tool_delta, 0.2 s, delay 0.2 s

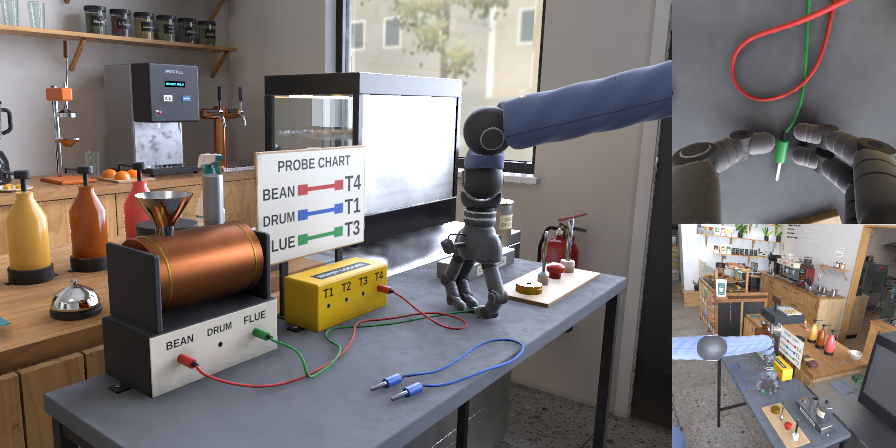R 273 395 1147, -1 100 0, -43 0 90, 20, tips 0 -22 159, 15 20 160, -15 21 160. Base. Camera 397, 0 19 98, 100 -1 0

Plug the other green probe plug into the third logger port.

R499500502500500500491t500504500i500495500m500495500 B500500500
